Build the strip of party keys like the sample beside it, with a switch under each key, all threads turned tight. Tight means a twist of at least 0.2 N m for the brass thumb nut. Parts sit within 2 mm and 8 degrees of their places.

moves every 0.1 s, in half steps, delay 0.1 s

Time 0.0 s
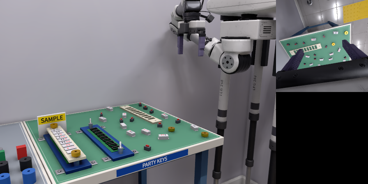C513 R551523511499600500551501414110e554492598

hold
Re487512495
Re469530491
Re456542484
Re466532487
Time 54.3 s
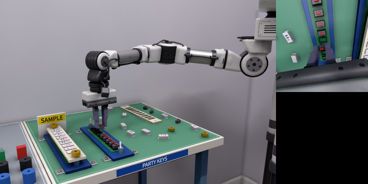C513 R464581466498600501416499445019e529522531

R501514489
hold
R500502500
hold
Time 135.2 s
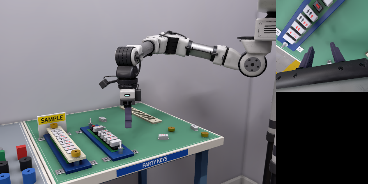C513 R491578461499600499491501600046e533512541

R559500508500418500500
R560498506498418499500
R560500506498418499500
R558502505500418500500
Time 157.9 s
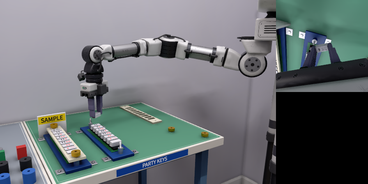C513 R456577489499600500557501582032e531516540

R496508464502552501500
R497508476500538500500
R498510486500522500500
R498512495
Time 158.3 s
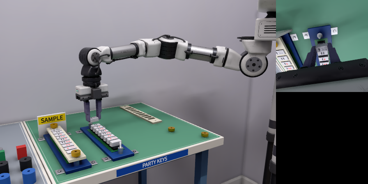C513 R455579480498600500584502555032e530517533

R501510498500502500500
R500504500
hold
hold
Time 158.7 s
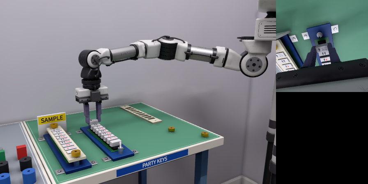C513 R455580480497600500586502551032e530517533

R502506501
R502510501
R500512500
R500510500
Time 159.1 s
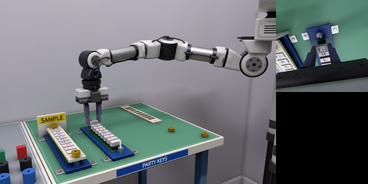C513 R455581480497600500586502551032e530518533

R500508500
R499506502
R500506500
R500506500
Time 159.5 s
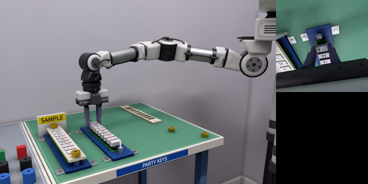C513 R455583480498600500586502551032e529519533

hold
hold
R500504500500500500511
hold
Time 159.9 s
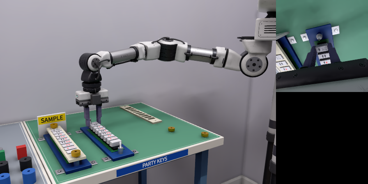C513 R455583480497600500586502551032e529519533

R500502500
hold
hold
hold
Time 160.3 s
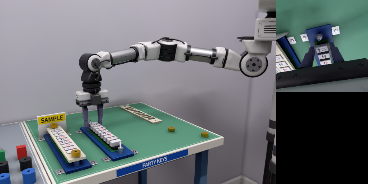C513 R455584480497600500586502551043e529519533

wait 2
R500484500
R504468506
R520468526
R541480551501500498517
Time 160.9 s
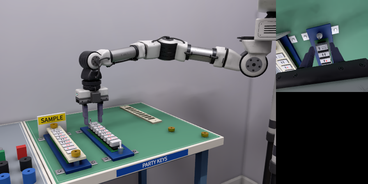C513 R455580480497600500586502551043e530517534

R558490575
R566494586498498499500
R571496590
R572496591499498497500
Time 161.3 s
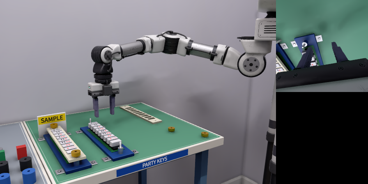C513 R466578494497600500586502552060e536511552

R572498591
R572498591501498498500
R572500591
R572500588499498497500e574496579
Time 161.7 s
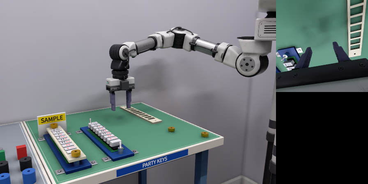C513 R481578513498600500585501553060e550507572

R564508580499498497500e571500568
R553516568
R538526549500498500500
R525530531
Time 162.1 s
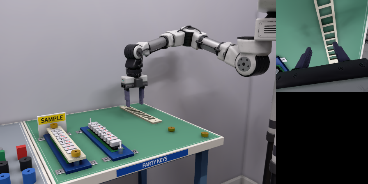C513 R495580530499600500584500554060e565506586

R512526515
R504518505501500498500
R502510501
R500504500
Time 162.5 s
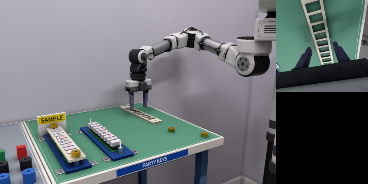C513 R499585534500600500584500554060e568508589

hold
hold
R499508502
R500516504
R500526504
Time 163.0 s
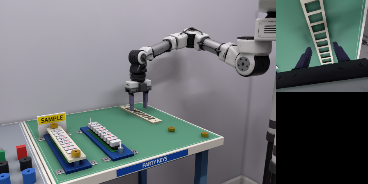C513 R498586534500600500584500554060e568508589

R499528502
R499522502
R500512500
R500506500
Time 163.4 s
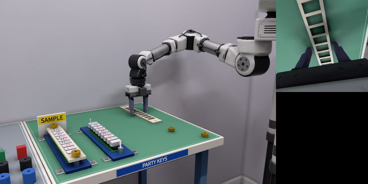C513 R498591535500600500584500554060e567511590

hold
hold
R500498500500500500492
hold
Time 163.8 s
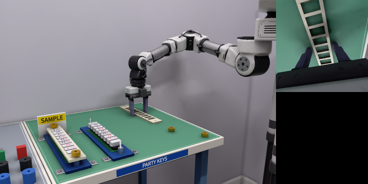C513 R498592535500600500584500554060e567511590

R500500500
hold
R500500500500500500492
hold
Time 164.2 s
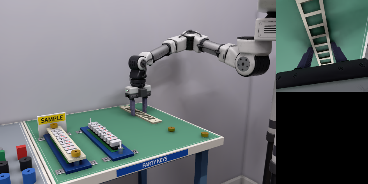C513 R498592535500600500584500554047e567511590

R500500500500500500492
hold
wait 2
R500482500
R499462497
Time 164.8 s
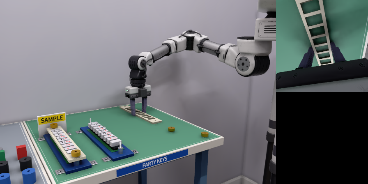C513 R498592535500600500584500554047e567511590

R495440488
R489430474
R477436443
R465450415500502500500
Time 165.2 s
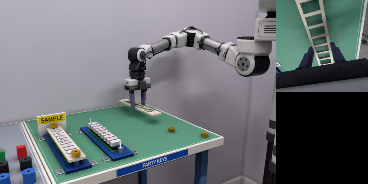C513 R497581532500600500584500554047e567506588

R457474395
R455492387
R454502384499502502500
R453502386
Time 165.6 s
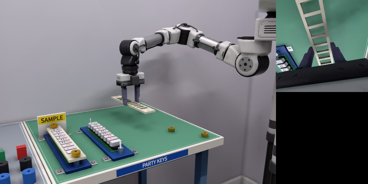C513 R489574512500600500585500553047e553503574

R455502387501502503500
R455500387e441520405
R455500387
R454502389500502500500
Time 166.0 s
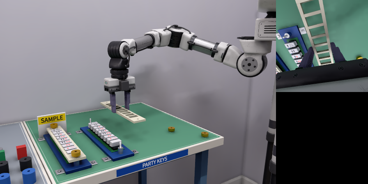C513 R479574488499600500585501552047e539506555

R458504398
R464506412501502503500
R472508432
R480510451
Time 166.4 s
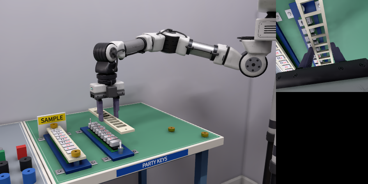C513 R470574466498600501586501551047e531511533

R489514474
R494514490
R498508499
R500502500
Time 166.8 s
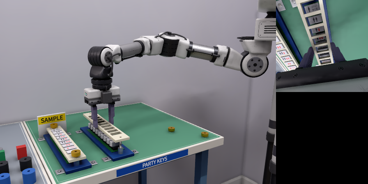C513 R467577459497600501586502551047e530513526

hold
hold
R500504500
R498506499
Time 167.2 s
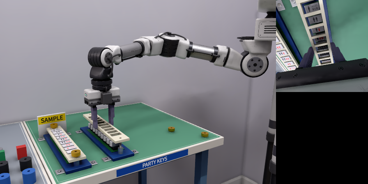C513 R467577459497600500586502551047e529514526

R498508499
R499508502
R499510502
R500508500
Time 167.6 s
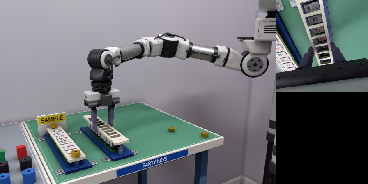C513 R467579459497600501586502551047e529514525

R500506500
hold
hold
hold
R500504500
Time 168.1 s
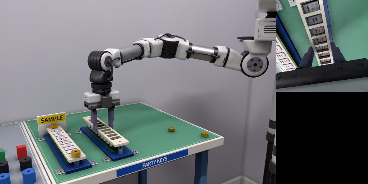C513 R467580459497600501586502551047e529515526

R500508500
R500512500
R500512500
R500512500
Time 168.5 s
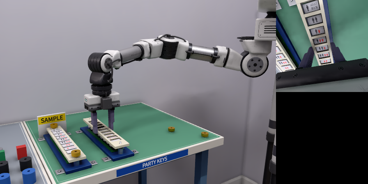C513 R467582459497600500586502551047e529516526

R500510500
R500508500
R500508500
hold
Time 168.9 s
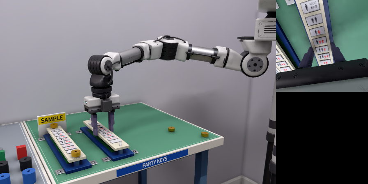C513 R467584459498600500586502551047e529517526

hold
R498504499502500501511
hold
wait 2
R500500500
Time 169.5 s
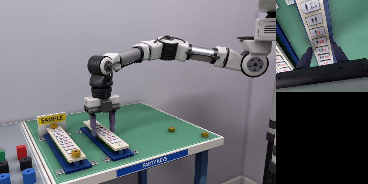C513 R467584459498600500586502551058e529517526

hold
hold
hold
R502482501500498500500
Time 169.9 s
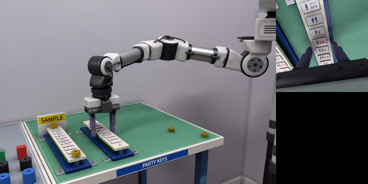C513 R467584459497600500586502551058e529517526

R505468503500494500500
R522468509500478500500
R543482517498458499492
R561490522498442499500
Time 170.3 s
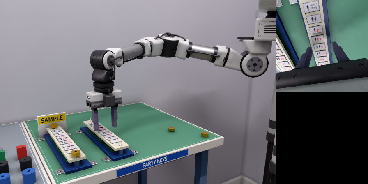C513 R470579460497600500580502560058e530514528

R572492526498434499500
R578494529498430499492
R579496529498428499500
R579498529498428499493
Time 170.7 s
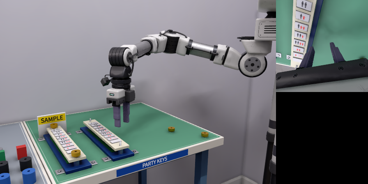C513 R485578466498600499543502590044e533511541

R578498529500428500500
R578498529500428500500
R578498529500428500500
R577500530498428499500
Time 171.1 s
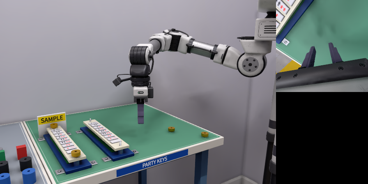C513 R502578472499600499492501600037e538510553

R577500530500428500500
R578502529500430500500
R576506528501430498500
R568514526501436498500
